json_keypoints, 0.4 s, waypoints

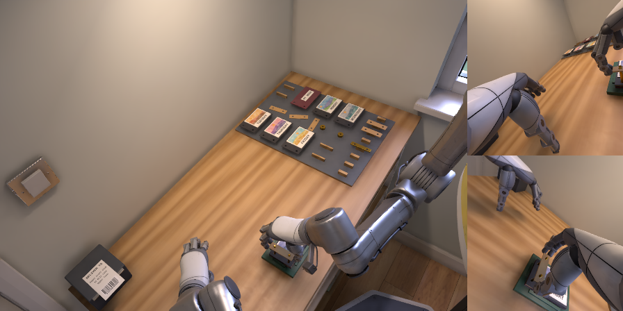R 439 -13 70, 2 -1 -100, 96 -29 2, 67, tips 12 9 134, 26 92 135, 7 92 135, -10 45 65. L 610 87 66, 5 -33 -94, -53 79 -31, 104, tips 9 10 133, 25 -112 135, 6 -113 135, -11 -113 131. Base. Camera 342 416 956, 28 -60 -75, -94 -33 -9
{"right": {"points": [436.3, -11.3, 189.6, 397.2, -0.3, 68.6, 480.4, -25.4, 70.7], "thumb": [11.7, 8.9, 134.1], "index": [25.8, 91.9, 135.4], "middle": [7.0, 92.2, 135.4], "ring": [-10.4, 44.7, 64.8]}, "left": {"points": [603.9, 127.2, 179.4, 577.3, 135.6, 47.3, 643.4, 38.4, 85.6], "thumb": [8.8, 9.9, 133.1], "index": [24.9, -112.4, 134.9], "middle": [6.5, -112.6, 135.3], "ring": [-11.3, -113.3, 131.3]}, "base": [0.0, 0.0, 0.000]}

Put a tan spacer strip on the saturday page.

{"right": {"points": [436.5, -11.9, 185.5, 404.7, -3.1, 64.7, 473.4, -23.9, 66.4], "thumb": [9.8, 14.1, 133.8], "index": [25.6, 89.6, 135.4], "middle": [6.9, 89.1, 134.9], "ring": [-10.4, 44.7, 64.7]}, "left": {"points": [604.0, 127.0, 179.4, 577.3, 135.7, 47.3, 643.5, 38.4, 85.5]}}
